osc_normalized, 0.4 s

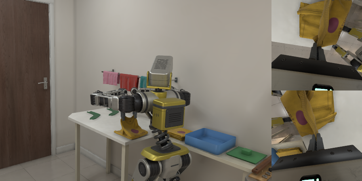R 475 -109 129, -9 -2 -100, 97 20 -9, 3. L 449 16 130, -8 -2 -100, -98 -20 8, 3. Base. Camera -1136 911 649, 83 -53 -16, -53 -85 4

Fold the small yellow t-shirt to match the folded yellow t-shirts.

[0.177, 0.052, -0.196, -0.029, 0.107, 0.001, 1.00, 0.178, 0.048, -0.196, -0.022, 0.118, -0.001, 1.00, 0.000, 0.000, 0.000]
